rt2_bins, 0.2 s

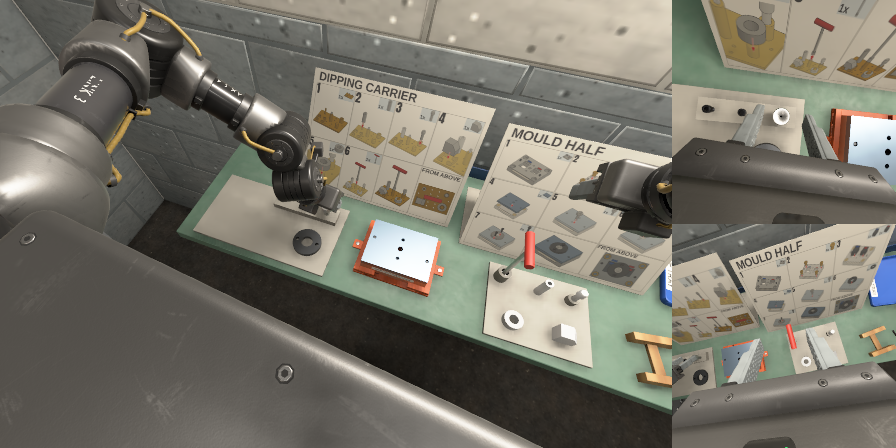R 510 -199 364, 57 3 -82, 6 -100 0, 60. L 523 245 93, 49 -1 -87, -3 -100 0, 54. Base. Head 25 58. Camera 112 29 730, 48 22 -85, 42 -91 0

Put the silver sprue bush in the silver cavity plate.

0 128 128 128 128 128 128 116 128 128 128 128 128 128 130 128 128 128 128 128
